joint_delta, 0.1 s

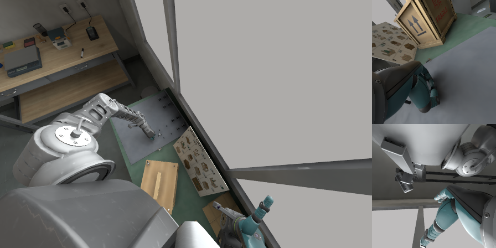R joints -37 16 -17 137 4 75 -5, 254 -161 706, 67 20 72, -68 -23 70, 96, tips 15 -12 123, 21 106 124, 4 106 125, -13 107 122. L joints 24 51 -105 46 -7 45 18, 193 441 5, 1 -1 -100, 4 100 -1, 2, tips 18 -34 106, 19 -57 108, 7 -43 67, -10 -40 59. Torso joints 673. Base. Head 45 69. Camera 200 39 1012, 26 26 -93, 71 -71 0

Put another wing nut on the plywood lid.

Rt500500500i500500500m500500500r500500500 L512529495548491483508498t500497498i501504498m500500498r500500499 B500500500 E500500
